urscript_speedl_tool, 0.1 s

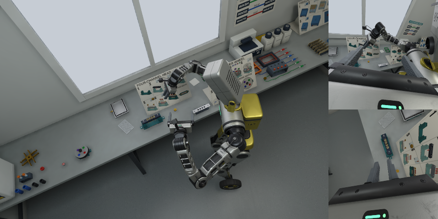R -186 1294 950, -50 85 -15, -29 0 96, 23. L -64 1071 652, 4 25 97, 100 -3 -4, 110. Base. Camera 1629, -12 83 54, 99 15 0

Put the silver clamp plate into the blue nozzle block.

speedl(in_tool([0.000, 0.000, 0.000, 0.00, 0.00, 0.00]), a=5) # right
rq_move(203) # right
speedl(in_tool([0.000, 0.000, 0.000, 0.00, 0.00, 0.00]), a=5) # left
rq_move(0) # left
set_base([-0.106, 0.001, -0.54])
